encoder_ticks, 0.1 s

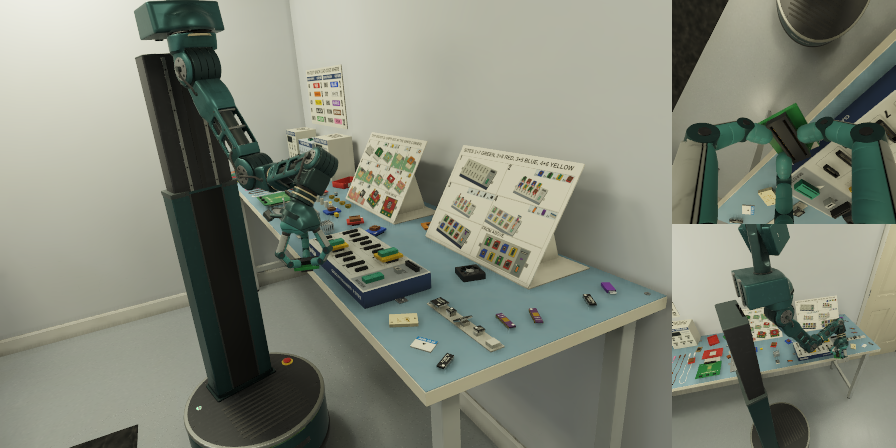R joints -9 28 77 -42 -111 -89, 519 2 88, -1 0 -100, 8 100 0, 30, tips 0 -23 136, 22 13 136, -19 11 136. Torso joints 785. Base. Camera 1358 -489 509, -77 55 -32, 60 79 -11
1943,2364,2927,1572,787,1030,30,0,-23,136,22,13,136,-19,11,136,785,0,0,2048

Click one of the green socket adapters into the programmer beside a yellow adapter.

1942,2363,2915,1575,797,1040,15,0,-21,135,18,11,135,-17,10,134,811,0,0,2048
